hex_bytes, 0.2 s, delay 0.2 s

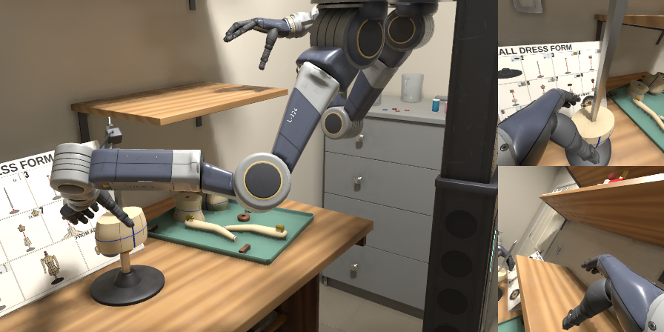R -10 95 1343, -61 74 -27, -74 -66 -12, 96, tips 15 -12 123, 21 106 124, 4 106 125, -13 107 122, -28 104 102. L -295 385 912, 36 80 48, 80 0 -61, 96, tips 15 12 123, 21 -106 124, 4 -106 125, -12 -107 122, -28 -105 102. Base. Camera 560, -1 30 95, 100 3 0

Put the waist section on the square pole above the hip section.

8008008008008008000008008008008008008008008008008008008008008008007758527C190377E6C92118007E38017FF7F48038017FD8008017D78027FF7E87F1800800800
